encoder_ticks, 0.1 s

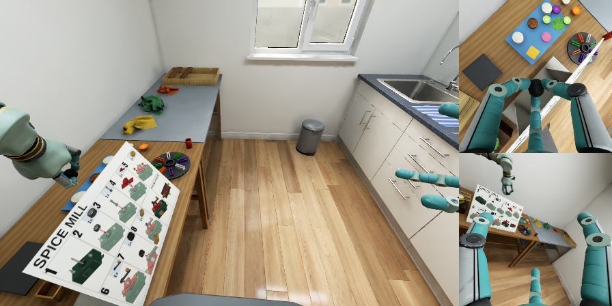R joints 20 44 39 125 -91 101 -143, 361 -290 463, 44 90 -7, 90 -43 10, 142, tips 0 -82 147, 71 41 147, -71 41 147. L joints 92 81 -80 125 -147 113 -10, 440 457 301, 41 24 -88, 89 -30 33, 20, tips 0 19 146, 15 -9 146, -15 -9 146. Torso joints 473. Base. Camera 108 7 670, 77 6 -63, 7 -100 0
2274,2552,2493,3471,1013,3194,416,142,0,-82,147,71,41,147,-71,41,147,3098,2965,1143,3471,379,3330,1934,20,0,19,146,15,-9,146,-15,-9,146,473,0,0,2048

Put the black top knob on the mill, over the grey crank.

2273,2552,2495,3473,1014,3195,416,142,0,-82,147,71,41,147,-71,41,147,3127,2881,1131,3509,402,3351,1976,5,0,9,142,2,-1,139,-2,-1,139,474,0,0,2048
